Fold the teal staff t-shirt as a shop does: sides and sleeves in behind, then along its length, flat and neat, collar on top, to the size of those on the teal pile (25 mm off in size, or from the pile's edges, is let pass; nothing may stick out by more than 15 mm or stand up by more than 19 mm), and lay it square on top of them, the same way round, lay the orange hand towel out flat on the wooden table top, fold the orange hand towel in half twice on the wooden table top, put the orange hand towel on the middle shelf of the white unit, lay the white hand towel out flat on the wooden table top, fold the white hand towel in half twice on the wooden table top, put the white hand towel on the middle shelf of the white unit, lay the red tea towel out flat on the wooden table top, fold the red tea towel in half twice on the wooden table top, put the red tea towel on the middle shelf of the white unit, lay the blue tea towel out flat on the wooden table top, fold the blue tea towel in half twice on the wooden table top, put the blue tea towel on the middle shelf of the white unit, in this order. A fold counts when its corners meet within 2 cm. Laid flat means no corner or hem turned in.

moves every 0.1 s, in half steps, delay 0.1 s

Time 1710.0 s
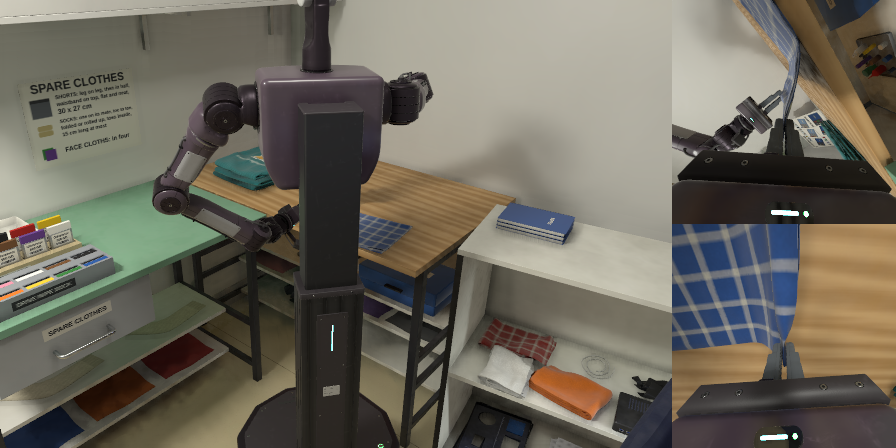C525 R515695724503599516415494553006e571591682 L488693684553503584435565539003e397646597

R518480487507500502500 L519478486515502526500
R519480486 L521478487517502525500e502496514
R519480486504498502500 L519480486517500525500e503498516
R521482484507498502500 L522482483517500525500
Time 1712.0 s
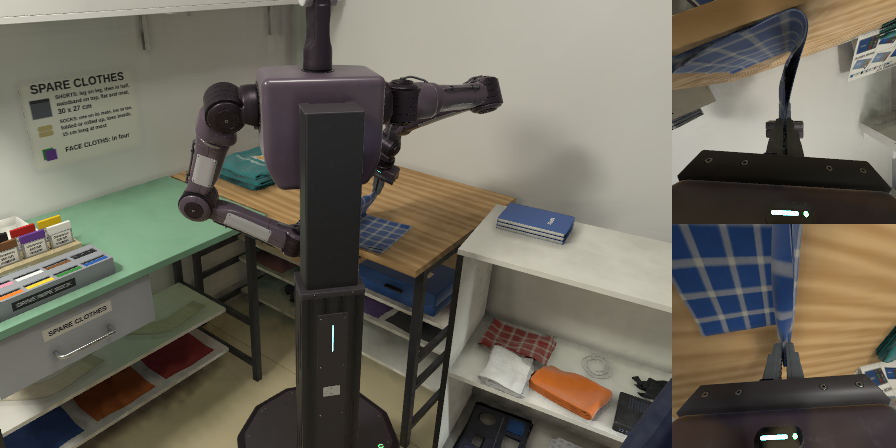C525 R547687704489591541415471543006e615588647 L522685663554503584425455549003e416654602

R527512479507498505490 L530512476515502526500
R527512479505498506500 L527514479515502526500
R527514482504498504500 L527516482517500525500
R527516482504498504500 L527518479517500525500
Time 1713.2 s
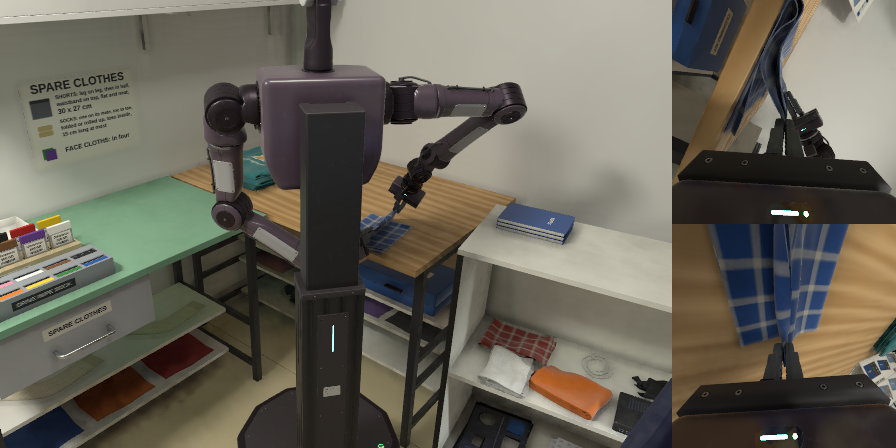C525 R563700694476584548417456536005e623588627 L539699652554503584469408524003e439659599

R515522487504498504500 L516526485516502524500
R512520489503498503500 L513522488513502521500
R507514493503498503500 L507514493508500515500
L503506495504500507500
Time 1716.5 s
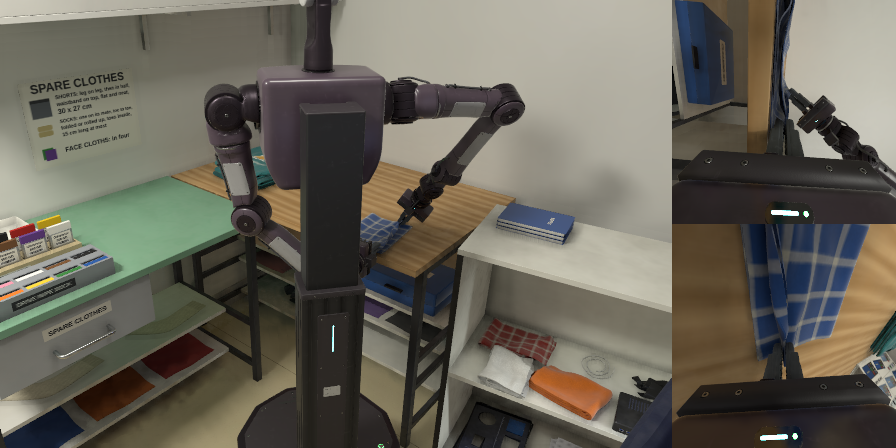C525 R567709692467581549421448532005e622589630 L544710649554503584502400503003e451659592

L499500499500500500500
hold
hold
hold
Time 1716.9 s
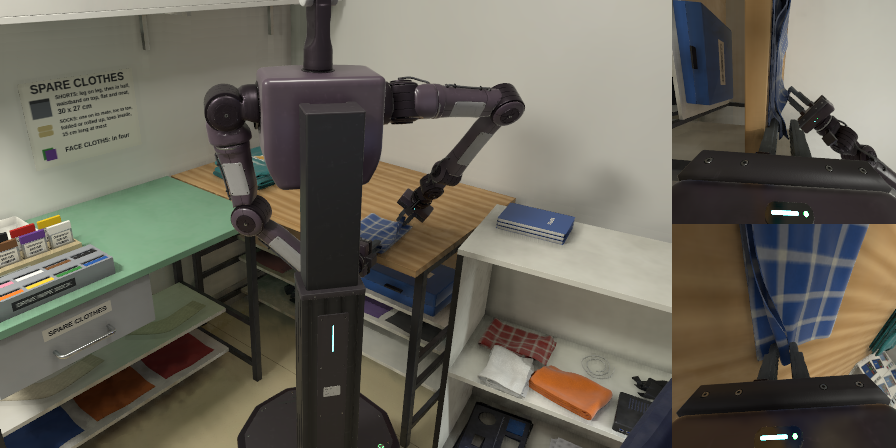C525 R567708691466580549421447532022e622589630 L544709649554503584502400502012e451659592

L499500499
hold
hold
hold
R502498496 L496500493
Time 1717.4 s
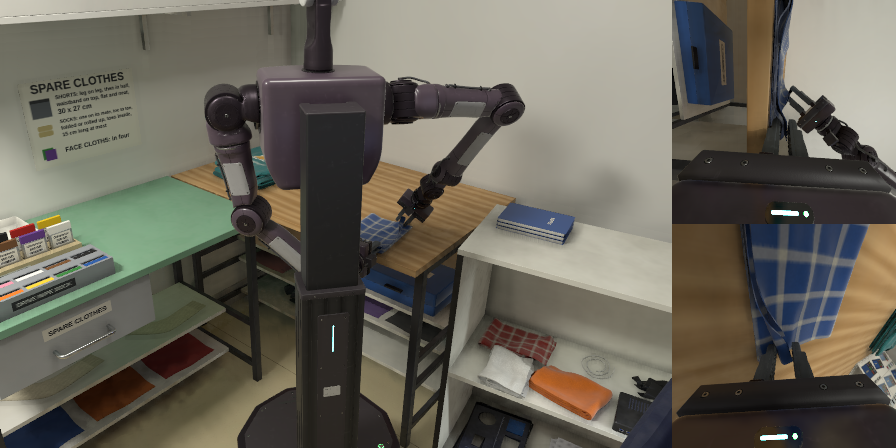C525 R567709691466580549421447532022e622589630 L544710649554503584502400502010e451659592

R506498492 L494500490
R512496489 L490500485
R516496485 L488500481
R521494484 L487502477500502500500
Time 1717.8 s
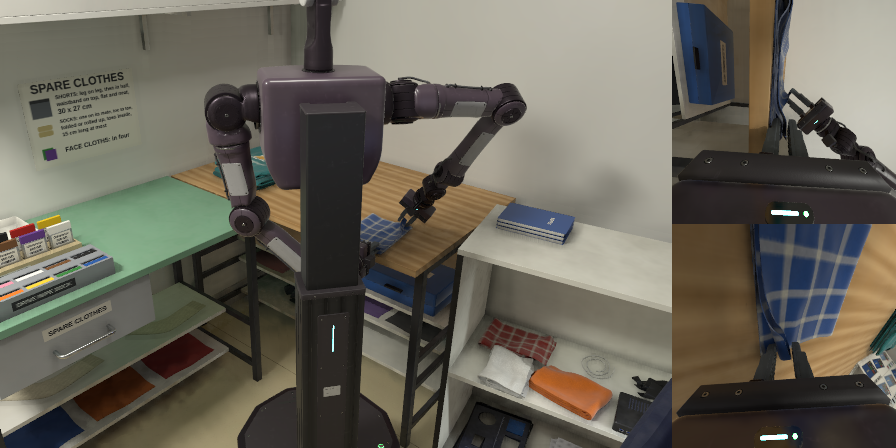C525 R569708690466580549421448532022e622588627 L542710647554503584502400503010e450659591

R524490482499500499500e507488481 L484502476500506500503
R519486486496502496500e504484480 L484500479500508500503e467504499
R509482489491502492504 L485500484500508500505
R498474491484504488500 L489498488500510500500
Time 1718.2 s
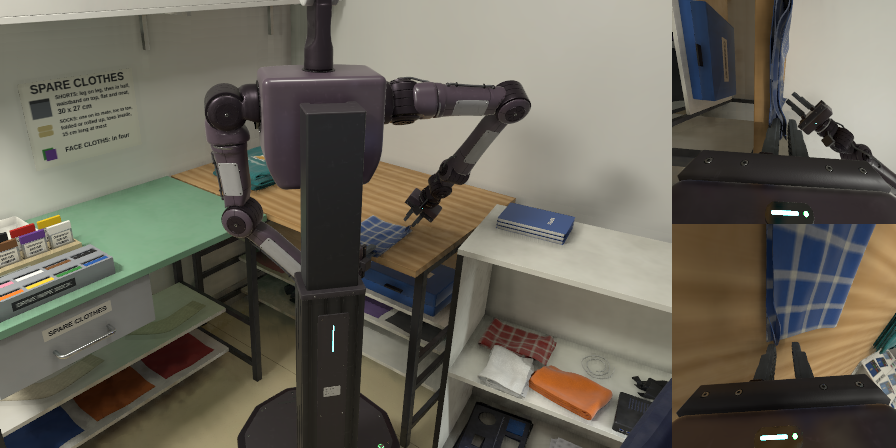C525 R574705687471584545420453536022e623585623 L539710642558503581502400503013e443660591

R488460495480506483507 L489496491500512500508
R481452493477506480500 L491494492500514500500
R475444496477506480504 L491494492500512500500
R473450497481506485500 L492494497500510500500
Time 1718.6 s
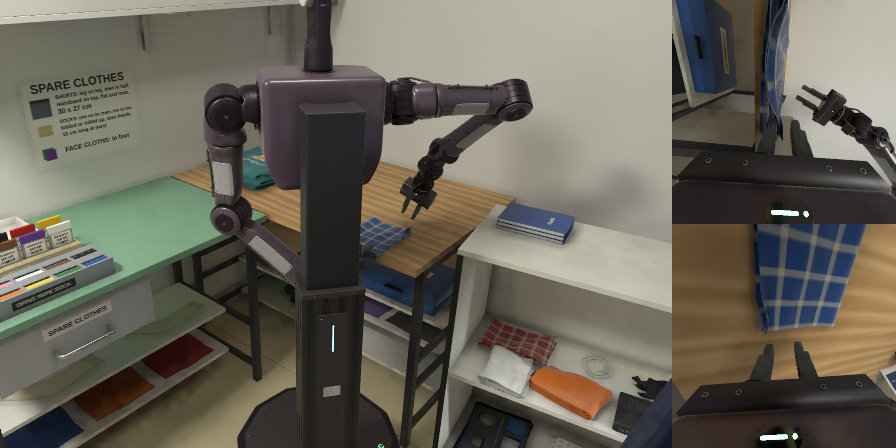C525 R570696686483593533416469545030e624584621 L537709641565503576502400503019e436659595

R479462497487504488500 L496496498500508500500
R487478498
hold
hold
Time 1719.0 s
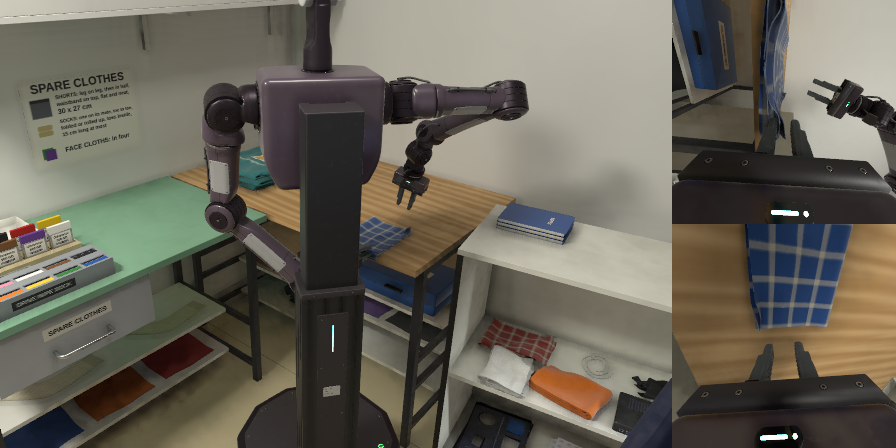C525 R567691686489595528416476548030e623585624 L537709641567504574502400503019e434659597

hold
hold
R493508498495502497497
R492522497488506495490
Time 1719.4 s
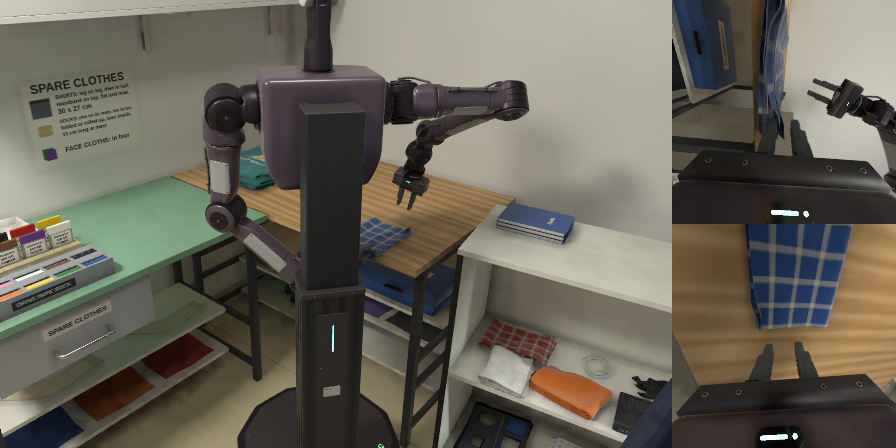C525 R567692686489596526416477549030e623586626 L537709641567504574502400503019e434659597

R489534497482508492500
R488540495478510490483
R487542498475510490500
R489540497475512490489 L497498497
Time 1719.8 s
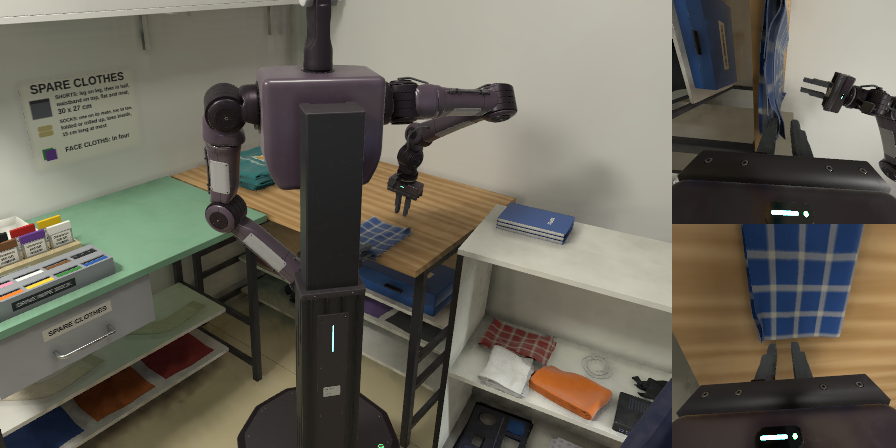C525 R564702686498600508419493559008e618591641 L537709641567504574502400503019e434659597

R493536495478510490500
R497534497484508491500
R497534497e477514534
R500530497e486508518
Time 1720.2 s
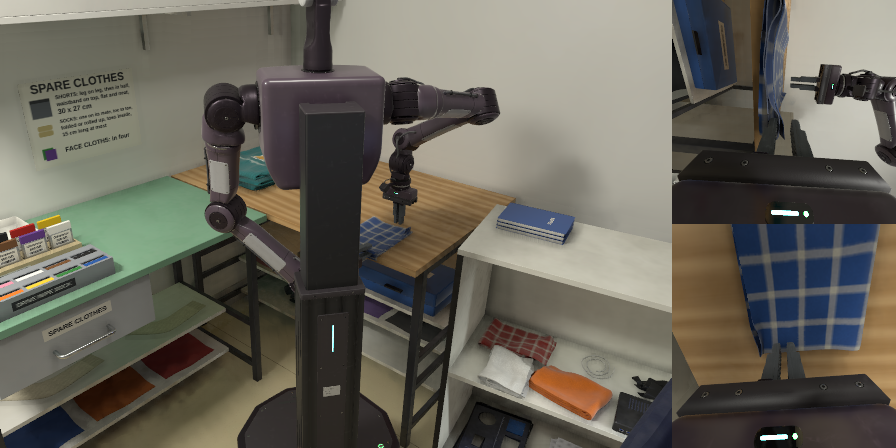C525 R564710685503600498422504563008e611596652 L536709641567504574502400503019e433659597

R500522497500500500500
R499516496
R499508499
R499502499
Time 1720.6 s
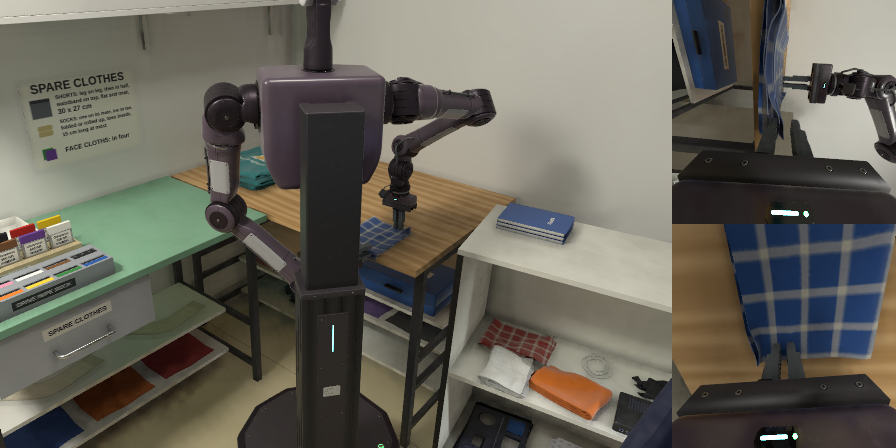C525 R564713685503600498422504563008e610597653 L537709641567504574502400503019e434659596

R499500499
hold
hold
R502498496501500501508
R505498493501500501516
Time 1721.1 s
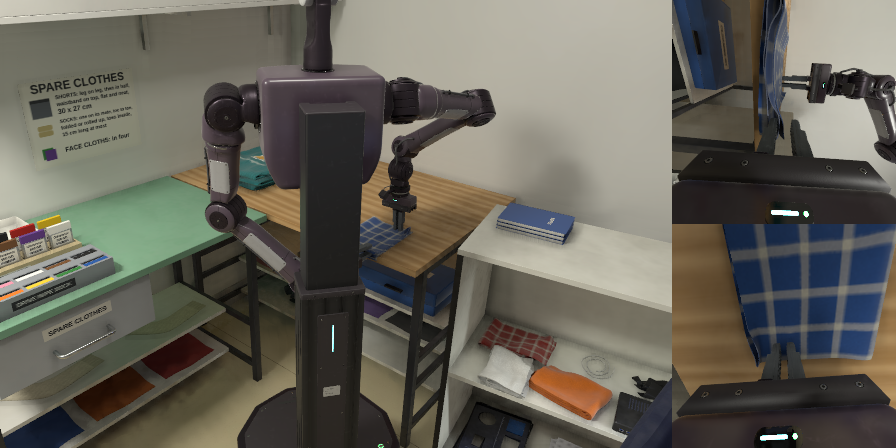C525 R564713685502600498422503563008e610597653 L536709641567504574502400503019e434659597

R506498492501500501500
R506498492501500501524
R506498492
R506498492500500500518
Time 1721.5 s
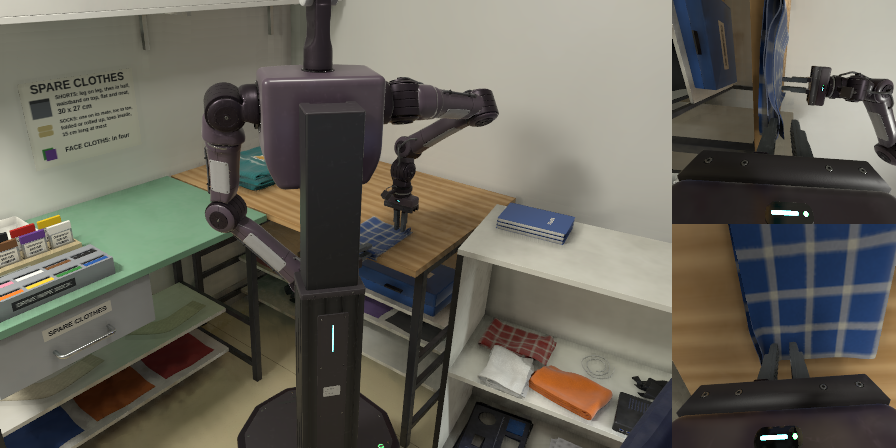C525 R566713684502600499422502563029e612597651 L537709641567504574502400503019e434659597

R506498492
R505498493
R503500495
hold
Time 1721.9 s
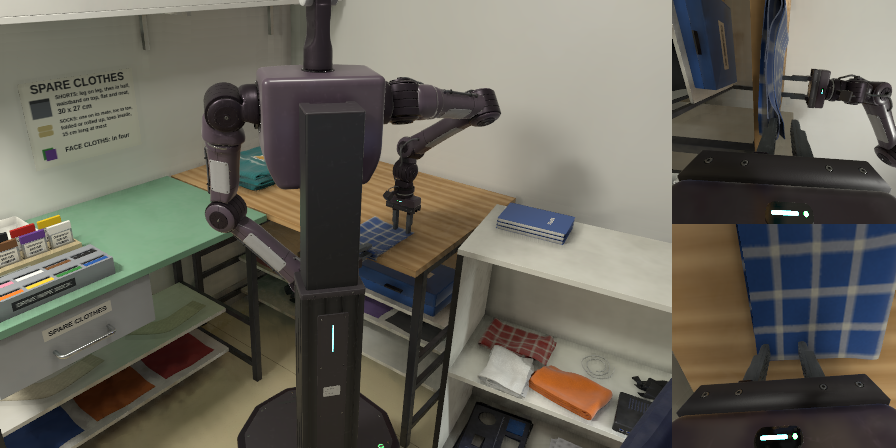C525 R567713683501600499422502563040e612596650 L537709641567504574502400503019e434659597

hold
R499498499
hold
R499498499501500501500
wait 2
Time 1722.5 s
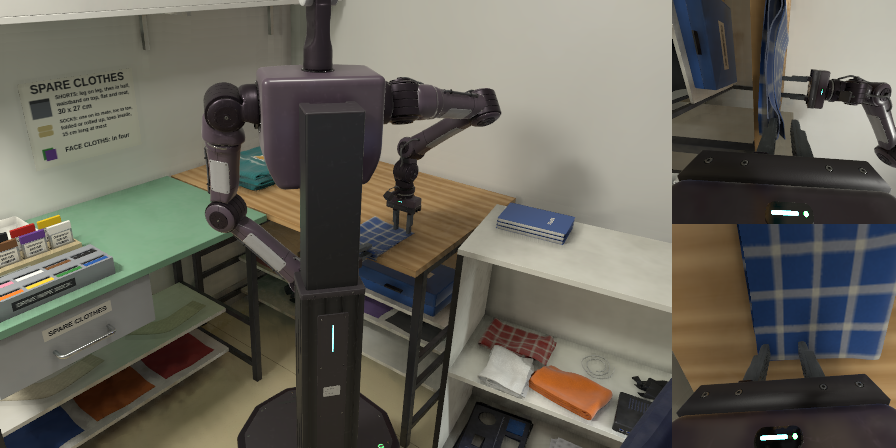C525 R567713683501600499422501563040e613596649 L536709641567504574502400503019e434659597

hold
R500492497
R500484497500500500504
R499480496
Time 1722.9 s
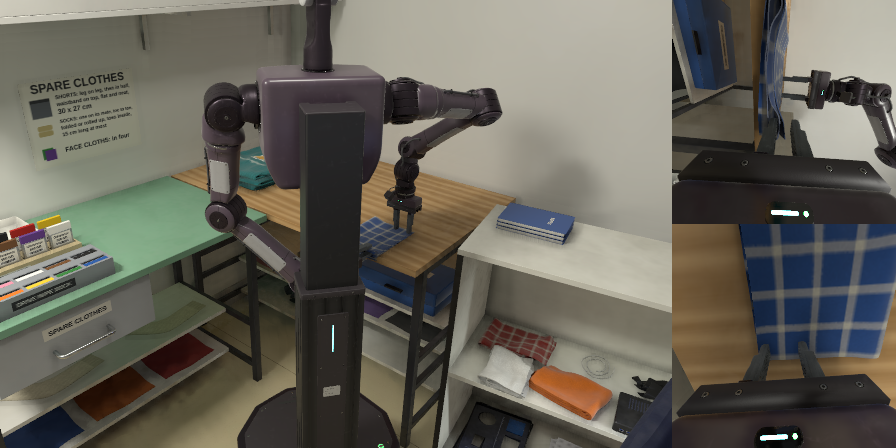C525 R567712683501600499422501563040e613596648 L537709641567504574502400503019e434659597

R499480496501500499515
R494484502
R487488506500500500511
R478492511
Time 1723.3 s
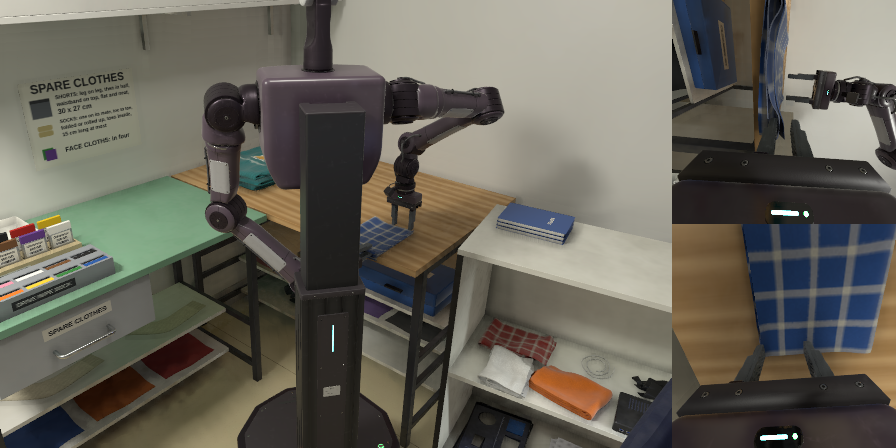C525 R566708683501600499422501563066e614595648 L537709641567504574502400503019e434659597

R472494517500500500511
R469496519
R469496519501500501511
R469496517
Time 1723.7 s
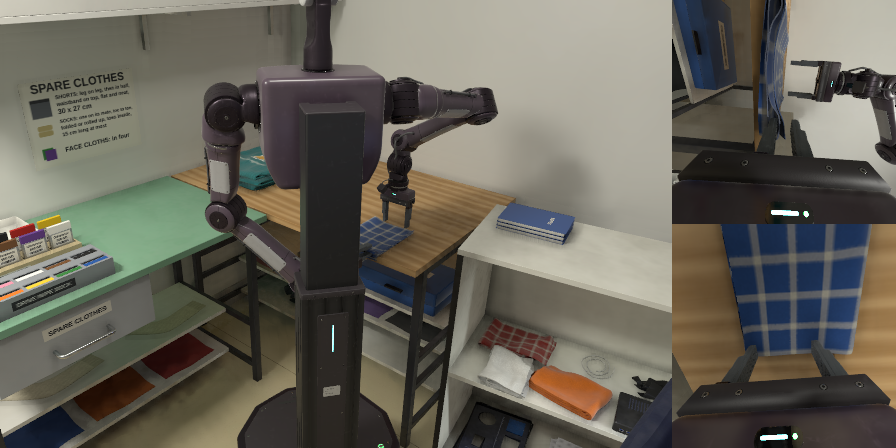C525 R559708688500600500422500563088e610596653 L536709641567504574502400503019e434659597

R472496514500500500503
R482502510
R490508506
R496516501
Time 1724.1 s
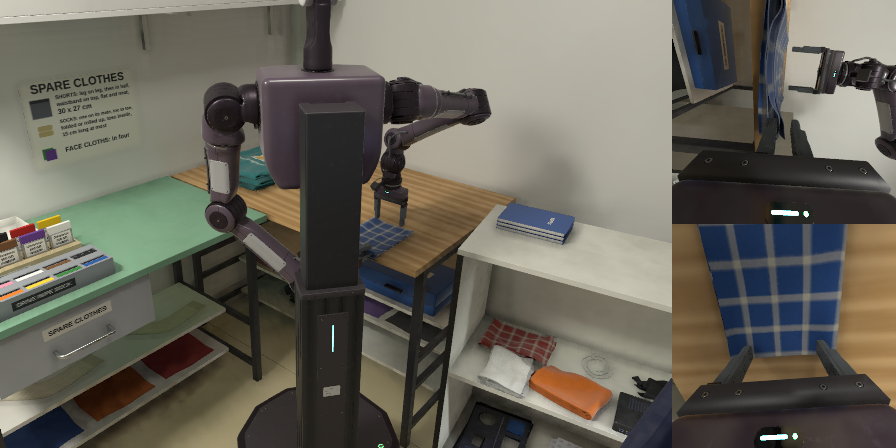C525 R556709690501600500422501563091e607598657 L536709641567504574502400503019e434659597

R496522498
R499520499
R499514499
R499508499
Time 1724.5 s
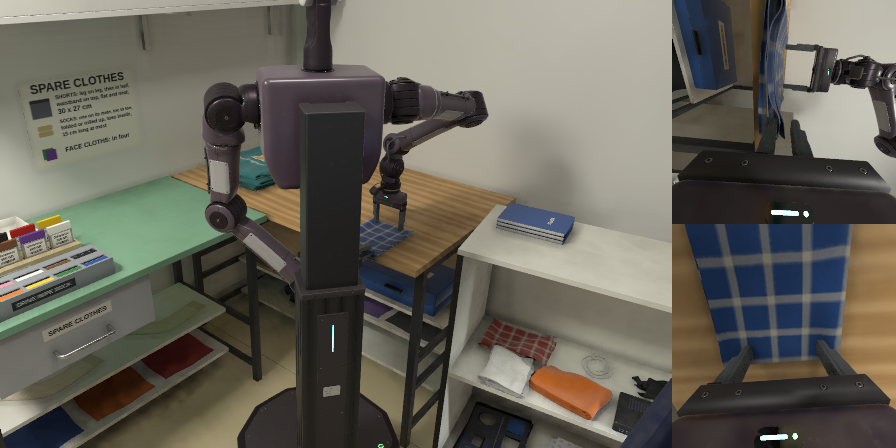C525 R556713691501600500422501563091e606600658 L537709641567504574502400503019e434659596

hold
hold
R500500497
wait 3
L499500499500502500500
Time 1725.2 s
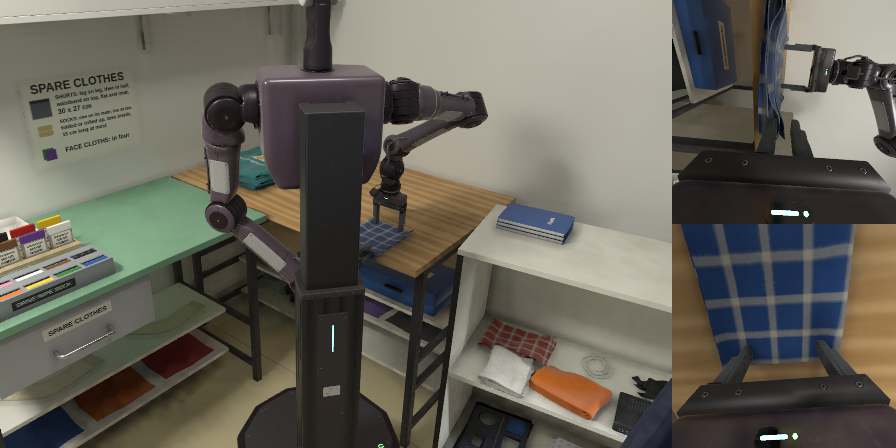C525 R556714691500600500422500563091e606600658 L537709641568504574502400503019e434659596

R503498503 L496500496500506500500
R508498509 L492500491500510500500
R512500513 L489502488500510500500
R513500515e500494503 L489502488501510499500
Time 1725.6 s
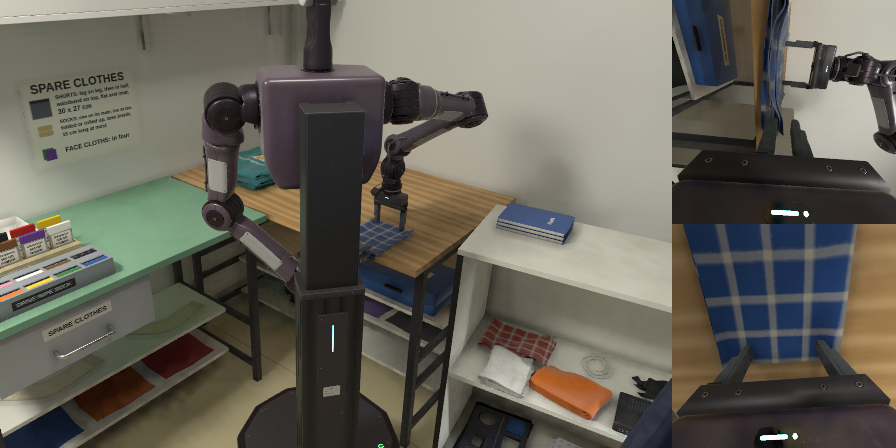C525 R557714692500600500422501563091e606600658 L535709640572504570503400503019e430658599

R513498515e500494503 L491502487501514499500
R512498513e498496504 L489502488500516500500
R511500512 L489500491500516500500
R509498510 L488500489500516500500
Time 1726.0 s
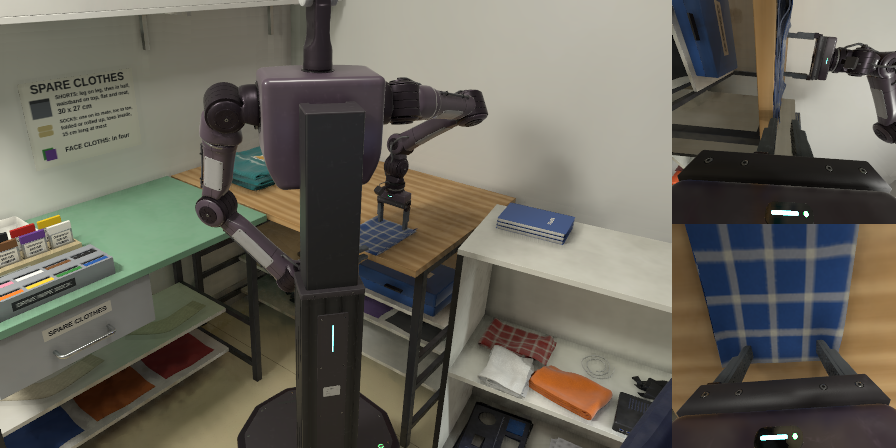C525 R560714696500600500422500563091e606599658 L533710638579504561503400502019e425657603

R508498509 L489500491500514500500
R507500507 L493502493500510500500
hold
L497498497
